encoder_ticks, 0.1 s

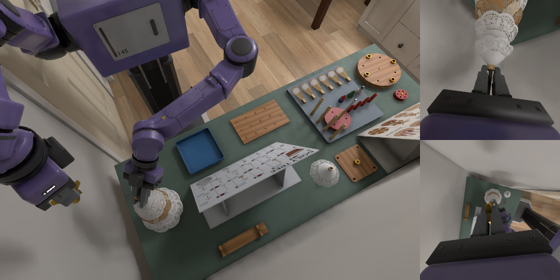R joints 143 -1 17 42 22 -122 -65, 601 -205 588, 9 -17 -98, -88 -47 0, 10. L joints 85 6 88 81 -106 -58 56, 580 -171 288, 50 -50 -71, 71 71 0, 15. Torso joints 816. Camera 768 14 973, -38 10 -92, 39 92 -6
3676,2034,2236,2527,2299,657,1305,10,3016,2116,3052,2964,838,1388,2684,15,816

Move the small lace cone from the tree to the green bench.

3677,2034,2236,2528,2299,657,1305,0,3033,2117,3061,2968,862,1373,2682,0,816
